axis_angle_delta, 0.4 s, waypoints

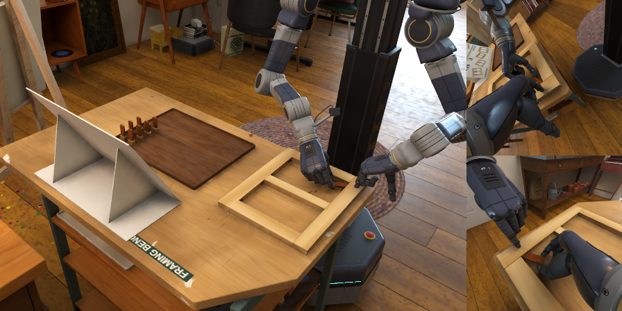R 389 143 15, -28 47 -84, 88 48 -3, 5, tips 15 33 124, 16 61 125, 7 45 63, -11 42 56, -22 41 51. L 366 257 35, 0 7 -100, 0 100 7, 63, tips 15 9 124, 15 -94 127, 6 -44 74, -10 -40 66, -21 -39 60. Base. Camera 1358 513 778, -66 -50 -56, -62 78 3

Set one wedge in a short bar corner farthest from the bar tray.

right position: -0.1 0.6 0.0; rotation: -0.83 0.55 0.00 0.4; gripper: 0.0; thumb: 0.1 0.9 -0.3; index: 0.1 -1.0 -0.3; middle: 0.0 0.0 0.0; ring: 0.0 0.0 0.0; little: 0.1 0.0 0.0
left position: 0.0 0.2 -0.3; rotation: 0.99 -0.05 0.09 0.9; gripper: 6.0; thumb: 0.0 -0.1 0.0; index: 0.1 0.6 0.1; middle: 0.0 0.0 0.0; ring: 0.0 0.0 0.0; little: 0.0 0.0 0.0
base: 0.0 0.0 0.0
